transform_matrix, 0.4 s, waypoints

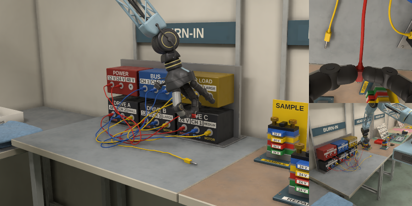R 841 -273 998, 18 -27 -95, 95 31 10, 5, tips 0 -16 157, 30 126 155, 0 12 159, -30 126 155. Camera -127 -1266 1330, 62 76 -20, 77 -63 -3
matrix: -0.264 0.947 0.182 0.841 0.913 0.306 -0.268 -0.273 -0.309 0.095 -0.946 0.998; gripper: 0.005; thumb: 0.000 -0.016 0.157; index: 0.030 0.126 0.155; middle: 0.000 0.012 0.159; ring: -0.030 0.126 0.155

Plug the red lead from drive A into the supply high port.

matrix: -0.312 0.930 0.195 0.833 0.898 0.356 -0.258 -0.257 -0.310 0.095 -0.946 1.094; gripper: 0.000; thumb: 0.000 -0.003 0.150; middle: 0.000 -0.008 0.147
